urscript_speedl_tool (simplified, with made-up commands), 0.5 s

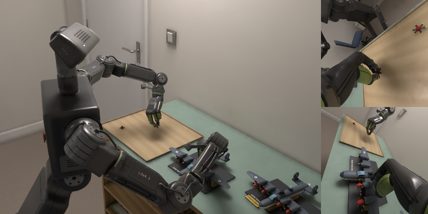R 177 879 1248, -3 99 17, -14 -17 98, 0, tips 21 44 80, 18 47 124, 6 44 74, -10 40 66, -22 38 59. L -14 899 1602, 26 96 -5, 53 -10 84, 3, tips 14 -35 124, 24 -53 126, 7 -53 125, -10 -41 62, -21 -40 55. Base. Camera 969, 0 45 89, 100 -1 0

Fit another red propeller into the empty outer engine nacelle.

right: speedl(in_tool([0.001, 0.002, -0.012, 0.00, 0.00, 0.00]), a=5)
right: rq_move(255)
right: set_thumb([0.000, 0.000, 0.000])
right: set_index([0.000, 0.000, 0.000])
right: set_middle([0.000, 0.000, 0.000])
right: set_ring([0.000, 0.000, 0.000])
right: set_little([0.000, 0.000, 0.000])
left: speedl(in_tool([-0.180, -0.123, 0.002, -0.90, -0.45, 0.02]), a=5)
left: rq_move(255)
left: set_thumb([0.002, -0.001, 0.001])
left: set_index([0.000, 0.000, 0.000])
left: set_middle([-0.002, 0.003, -0.001])
left: set_ring([0.000, 0.000, -0.002])
left: set_little([0.000, 0.000, 0.000])
set_base([0.000, 0.000, 0.000])
